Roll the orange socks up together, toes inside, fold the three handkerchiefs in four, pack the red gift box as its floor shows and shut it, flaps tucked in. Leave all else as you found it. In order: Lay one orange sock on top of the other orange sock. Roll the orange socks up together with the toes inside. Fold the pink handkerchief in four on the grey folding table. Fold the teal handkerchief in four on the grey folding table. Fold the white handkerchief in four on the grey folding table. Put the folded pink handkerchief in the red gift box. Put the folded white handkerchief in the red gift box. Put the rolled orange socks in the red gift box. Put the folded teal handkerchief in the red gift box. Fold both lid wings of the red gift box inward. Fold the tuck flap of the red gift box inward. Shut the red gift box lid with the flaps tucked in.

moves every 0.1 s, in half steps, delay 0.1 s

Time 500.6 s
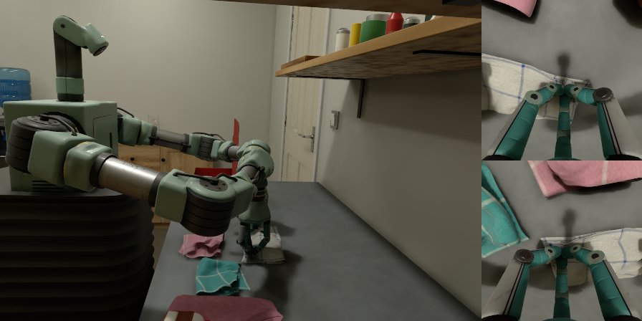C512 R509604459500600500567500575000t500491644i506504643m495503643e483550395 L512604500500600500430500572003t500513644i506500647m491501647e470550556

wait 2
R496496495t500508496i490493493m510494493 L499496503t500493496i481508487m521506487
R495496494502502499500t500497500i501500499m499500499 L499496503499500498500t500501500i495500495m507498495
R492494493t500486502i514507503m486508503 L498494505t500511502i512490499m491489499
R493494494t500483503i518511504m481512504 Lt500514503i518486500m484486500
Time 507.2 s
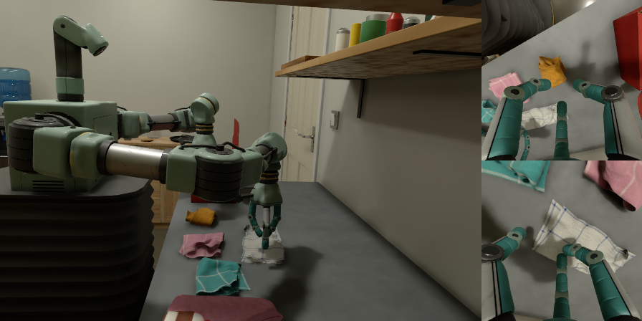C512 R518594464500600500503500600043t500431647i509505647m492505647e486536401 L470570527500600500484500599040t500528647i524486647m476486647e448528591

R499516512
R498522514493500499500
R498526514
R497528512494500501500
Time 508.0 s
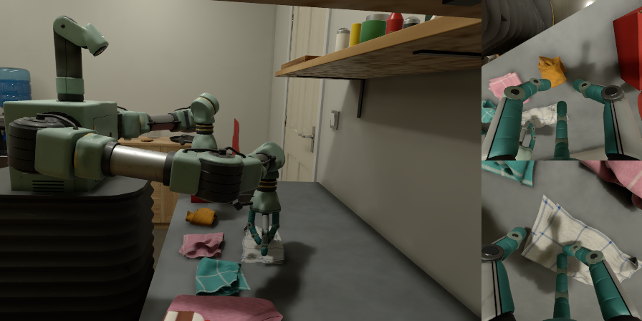C512 R518601468500600495503505600043t500431647i509505647m492505647e486539408 L470570527500600500484500599040t500528647i524486647m476486647e448528591

R496518502
hold
hold
hold
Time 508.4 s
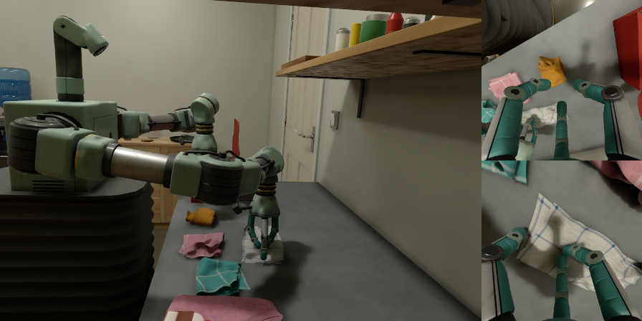C512 R518605469500600493503507600043t500431647i509505647m492505647e486541410 L470570527500600500484500599040t500528647i524486647m476486647e448528591

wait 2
R499498498
R499500498
R498502496
hold
R498502496
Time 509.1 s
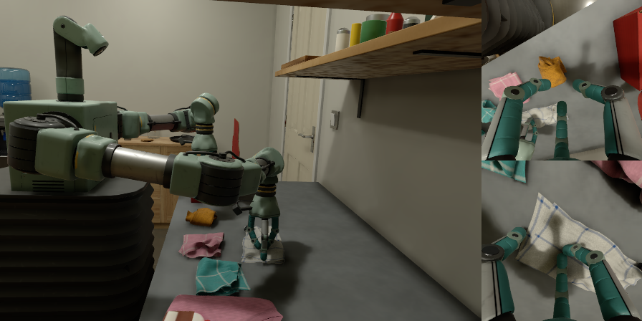C512 R518605469500600493503507600043t500431647i509505647m492505647e486542410 L470570527500600500484500599040t500528647i524486647m476486647e448528591

R498502496
R497502499
R497502499
R497502499
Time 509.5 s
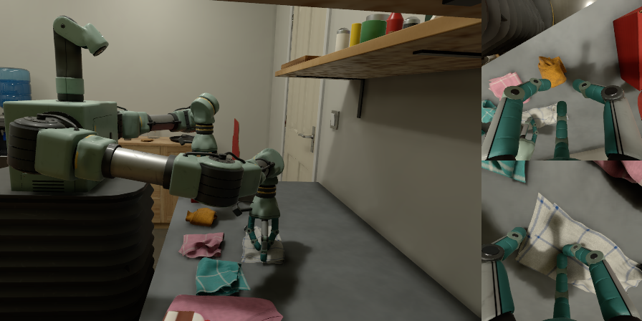C512 R518606469500600493503507600043t500431647i509505647m492505647e486542410 L470570527500600500484500599040t500528647i524486647m476486647e448528591

R499502498
R498504496
hold
R499498498
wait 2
R496498497
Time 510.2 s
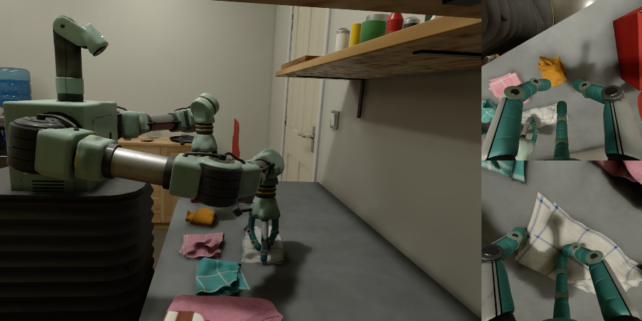C512 R518606469500600493503507600043t500431647i509505647m492504647e486542410 L470570527500600500484500599040t500528647i524486647m476486647e448528591

hold
hold
R497498493
R497498488
R496498482
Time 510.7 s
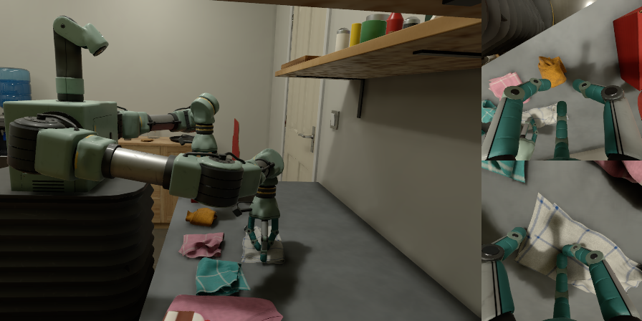C512 R518606468500600493503507600043t500431647i508505647m492505647e486542409 L470570527500600500484500599040t500528647i524486647m476486647e448528591

R497498479m499500500
R497498479
R498498481502500499500
R498498486
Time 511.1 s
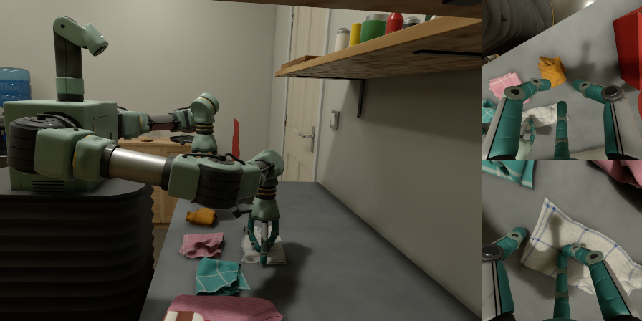C512 R518606466500600493503507600043t500431647i508505647m492505647e486542407 L470570527500600500484500599040t500528647i524486647m476486647e448528591

hold
hold
hold
R499498498503500501500
R498498496507500501500
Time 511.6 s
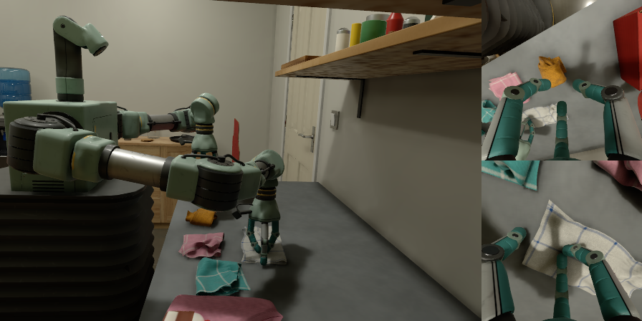C512 R518606465500600494503506600043t500431647i508505647m492505647e486542405 L470570527500600500484500599040t500528647i524486647m476486647e448528591

R498500496509500500500
R498500496511500499500
hold
hold
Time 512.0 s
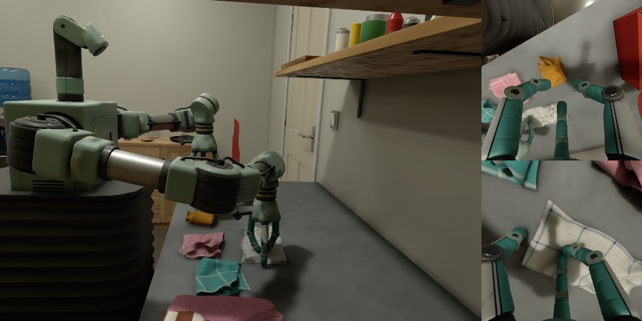C512 R518606464500600498503502600043t500431647i508505647m492505647e485544403 L470570527500600500484500599040t500528647i524486647m476486647e448528591

hold
hold
Rt500510500
hold
Rt500510500
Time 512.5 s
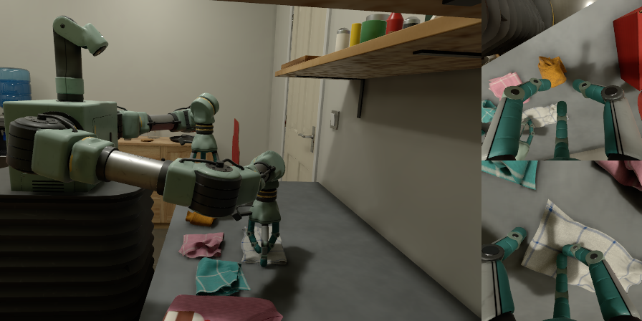C512 R518606464500600500503500600041t500433647i508505647m492505647e485544402 L470570527500600500484500599040t500528647i524486647m476486647e448528591

Rt500506500
Rt500503500
hold
hold
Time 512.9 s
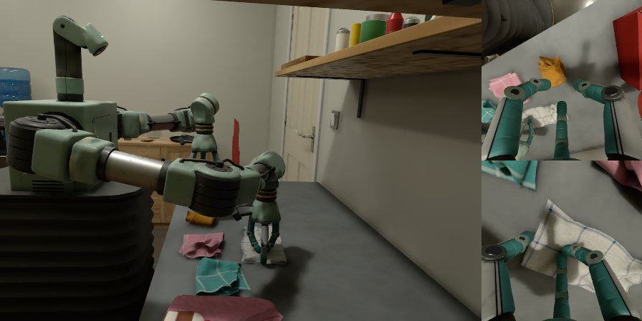C512 R518606464500600500503500600035t500443647i508505647m492505647e485544402 L470570527500600500484500599040t500528647i524486647m476486647e448528591

hold
hold
Rt500513500
hold
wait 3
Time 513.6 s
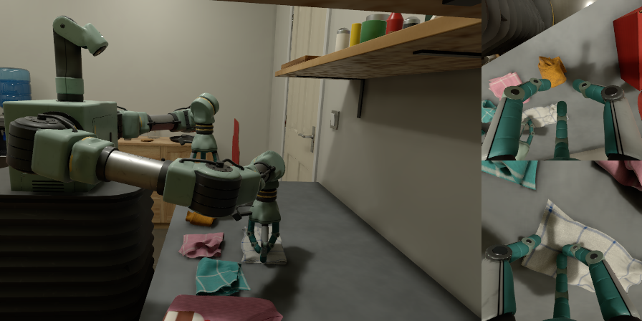C512 R518606464500600500503500600026t500455647i508505647m492505647e485544402 L470570527500600500484500599040t500528647i524486647m476486647e448528591

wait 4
Rt500512500
hold
hold
hold
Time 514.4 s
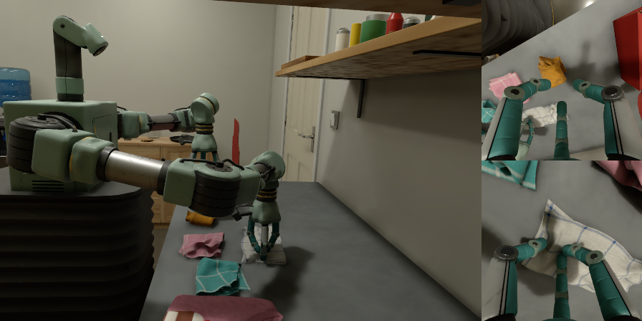C512 R518606464500600500503500600019t500466647i508505647m492505647e485544402 L470570527500600500484500599040t500528647i524486647m476486647e448528591

hold
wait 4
R497500504496500500500
R497498508489500501500
R497498512485500501500
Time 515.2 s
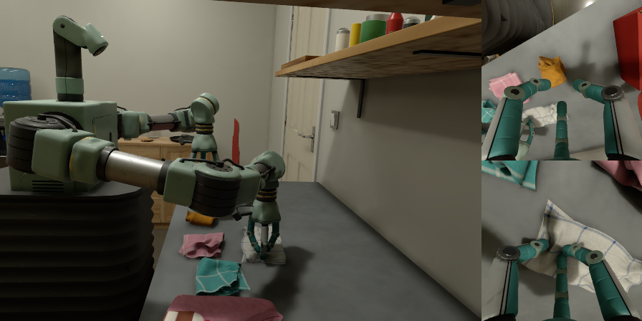C512 R518606464500600499504501600018t500468647i508505647m492505647e485544402 L470570527500600500484500599040t500528647i524486647m476486647e448528591

R498498514483498501500
R499498512
R499498507491500500500
hold
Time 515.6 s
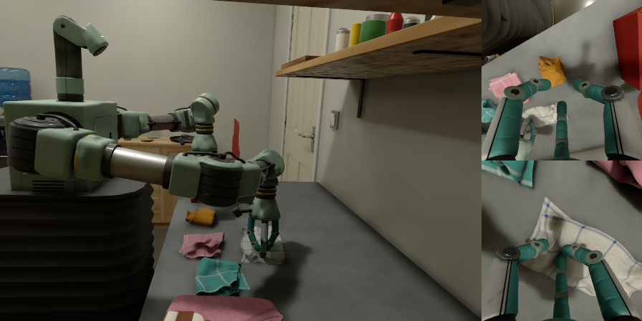C512 R518606466499600492503508600017t500468647i508504646m492504646e486542409 L470570527500600500484500599040t500528647i524486647m476486647e448528591

hold
R498498496500500500500
hold
Rt500490500
Rt500485501
